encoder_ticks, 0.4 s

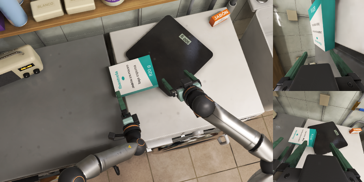R joints 118 50 -104 93 -98 60 -141, 613 -247 242, 69 10 -71, 15 -99 0, 80. L joints 105 -7 -127 83 37 -73 36, 614 -29 93, 93 8 -36, -35 -10 -93, 80. Torso joints 295. Camera 311 -18 1304, 26 -7 -96, -24 -97 0
3395,2616,861,3104,935,2733,440,80,3238,1967,599,2994,2467,1221,2458,80,295

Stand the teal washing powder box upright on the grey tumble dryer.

3394,2616,861,3105,934,2732,441,80,3162,1976,593,2954,2333,1238,2430,80,295
